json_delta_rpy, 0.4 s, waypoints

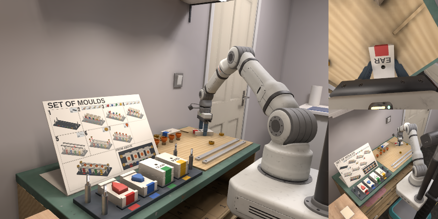R 600 -364 904, 0 1 -100, 80 -60 0, 58. Base. Camera -123 848 1286, 64 -75 -18, -75 -66 6

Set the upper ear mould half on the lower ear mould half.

{"arm": {"position": {"x": -0.7, "y": 0.3, "z": 7.2}, "rotation": {"roll": 0.0, "pitch": 0.0, "yaw": 0.2}, "grip": 0.46}, "base": {"forward": -0.1, "left": 0.0, "turn_left": 0.0}}
